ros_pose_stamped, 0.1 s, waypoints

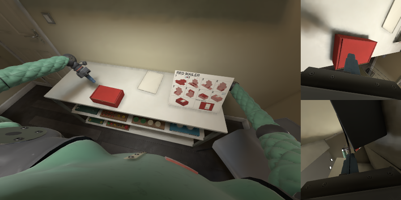R 888 -353 93, 2 100 -8, -21 -7 -98, 0. L 638 621 157, -3 -50 -87, -5 -86 50, 0. Base. Head 12 54. Camera 135 19 759, 56 12 -82, 21 -98 0
right_pose: {position: {x: 0.8881, y: -0.3529, z: 0.0930}, orientation: {x: -0.729, y: 0.083, z: 0.063, w: 0.677}}
right_gripper: {position: 0.0000}
left_pose: {position: {x: 0.6377, y: 0.6211, z: 0.1570}, orientation: {x: 0.965, y: -0.027, z: -0.006, w: 0.260}}
left_gripper: {position: 0.0000}
base: {forward: 0.0000, left: 0.0000, turn_left: 0.000}
head: {pan: 0.216, tilt: 0.946}

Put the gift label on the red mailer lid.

right_pose: {position: {x: 0.8938, y: -0.3691, z: 0.1496}, orientation: {x: -0.731, y: 0.083, z: 0.062, w: 0.674}}
left_pose: {position: {x: 0.6369, y: 0.6213, z: 0.1575}, orientation: {x: 0.966, y: -0.032, z: -0.005, w: 0.255}}
left_gripper: {position: 0.0004}
base: {forward: 0.0001, left: -0.0007, turn_left: 0.000}
head: {pan: 0.227, tilt: 0.928}
